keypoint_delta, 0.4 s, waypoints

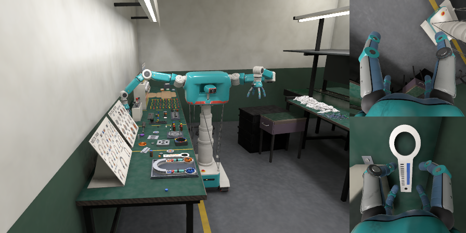R -488 665 2190, 1 100 -1, -74 2 67, 63, tips 0 -38 123, 39 0 123, 0 38 123, -39 0 124. L 687 444 1986, 0 100 0, -100 0 -5, 126, tips 0 73 123, 73 0 123, 0 -73 123, -73 0 123. Base. Camera 1516, -1 30 96, 100 2 0

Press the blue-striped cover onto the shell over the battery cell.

R505534502494500503502499498t500500500i500500500m500500500r500500500 L500500500t500500500 B500500500
